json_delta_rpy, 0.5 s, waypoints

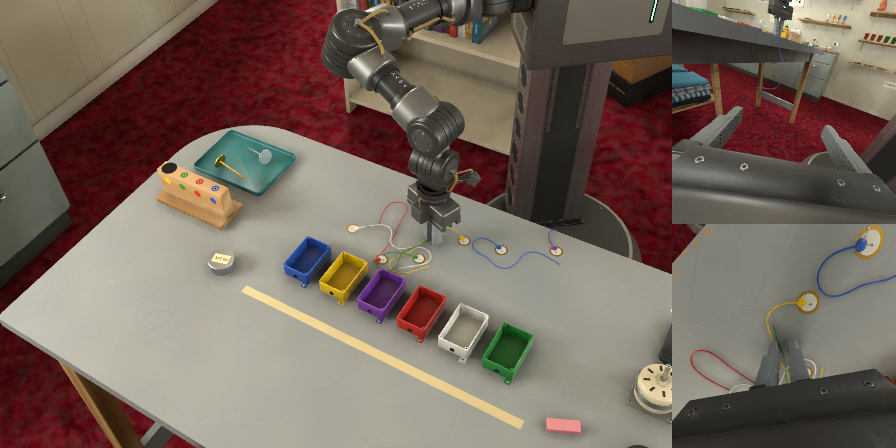R 467 -437 865, 0 0 -100, 86 51 0, 13. L 474 138 744, -14 -98 -13, -99 14 -3, 110. Camera 1514 -609 2062, -68 -2 -73, 7 99 -8

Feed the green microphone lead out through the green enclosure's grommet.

{"right": {"position": {"x": 6.3, "y": 4.6, "z": -1.3}, "rotation": {"roll": 0.0, "pitch": 0.0, "yaw": -1.4}}}
